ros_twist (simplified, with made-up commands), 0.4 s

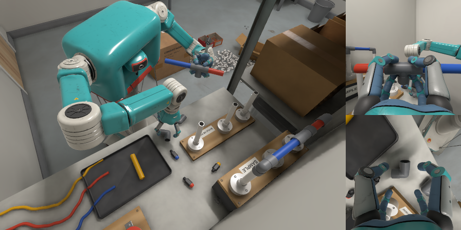R 408 -203 910, -4 -11 -99, 31 94 -12, 80, tips 0 -47 123, 47 0 123, 0 47 123, -46 0 123. L 427 10 1084, 18 -90 40, -76 14 64, 33, tips 0 22 121, 22 0 122, 0 -24 121, -25 0 121. Base. Camera 606 -535 1580, -26 49 -83, 86 50 3

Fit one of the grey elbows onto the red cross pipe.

right_twist: {linear: {x: 0.000, y: -0.002, z: -0.013}, angular: {x: 0.00, y: 0.01, z: -0.02}}
right_gripper: {position: 0.080}
right_thumb: {thumb_x: 0.000, thumb_y: 0.000, thumb_z: 0.000}
right_index: {index_x: 0.000, index_y: 0.000, index_z: 0.000}
right_middle: {middle_x: 0.000, middle_y: 0.000, middle_z: 0.000}
right_ring: {ring_x: 0.000, ring_y: 0.000, ring_z: 0.000}
left_twist: {linear: {x: 0.000, y: 0.000, z: 0.000}, angular: {x: 0.00, y: 0.00, z: 0.00}}
left_gripper: {position: 0.018}
left_thumb: {thumb_x: 0.000, thumb_y: 0.000, thumb_z: 0.000}
left_index: {index_x: 0.000, index_y: 0.000, index_z: 0.000}
left_middle: {middle_x: 0.000, middle_y: 0.000, middle_z: 0.000}
left_ring: {ring_x: 0.000, ring_y: 0.000, ring_z: 0.000}
cmd_vel: {linear: {x: 0.000, y: 0.000}, angular: {z: 0.000}}
